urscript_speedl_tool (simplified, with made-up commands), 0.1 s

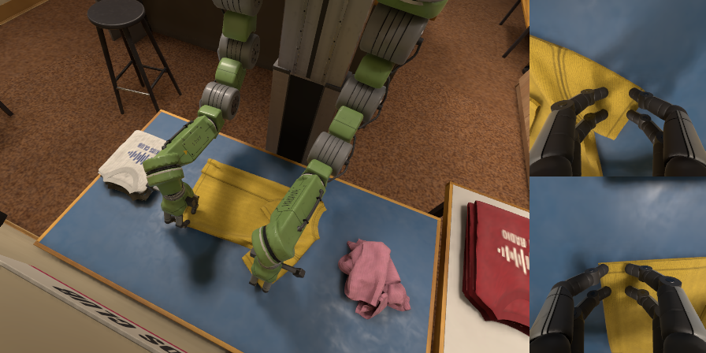R -202 775 336, 0 100 0, 35 0 94, 22, tips 19 -20 146, 18 18 146, -18 18 146, -18 -18 146. L 51 775 169, 1 100 0, -40 0 -91, 28, tips 18 23 146, 18 -21 146, -18 -22 146, -18 22 146. Base. Camera 1615, 5 85 53, 100 -6 0

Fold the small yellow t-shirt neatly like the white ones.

right: speedl(in_tool([0.000, 0.000, 0.000, 0.00, 0.00, 0.00]), a=5)
right: rq_move(208)
right: set_thumb([0.000, 0.000, 0.000])
right: set_index([0.000, 0.000, 0.000])
right: set_middle([0.000, 0.000, 0.000])
right: set_ring([0.000, 0.000, 0.000])
left: speedl(in_tool([0.001, -0.002, -0.005, 0.00, 0.00, 0.00]), a=5)
left: rq_move(215)
left: set_thumb([0.000, 0.029, 0.007])
left: set_index([0.000, -0.049, 0.009])
left: set_middle([0.000, -0.043, 0.011])
left: set_ring([0.000, 0.052, 0.011])
set_base([0.000, 0.000, 0.00])
